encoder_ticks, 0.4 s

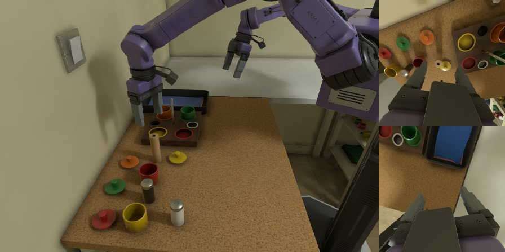R joints 103 19 82 96 -61 -80 43, 495 58 163, 17 26 -95, 84 -55 0, 92. L joints 145 24 -23 80 14 -69 -7, 502 526 165, 1 0 -100, 8 -100 0, 71. Torso joints 727. Base. Camera 8 932 532, 54 -64 -55, -78 -63 -3
3223,2265,2981,3139,1351,1135,2535,92,3702,2320,1783,2960,2207,1263,1973,71,727,0,0,2048

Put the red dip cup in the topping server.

3223,2265,2981,3139,1351,1135,2535,92,3747,2425,1721,2965,2123,1289,1787,71,727,0,0,2048
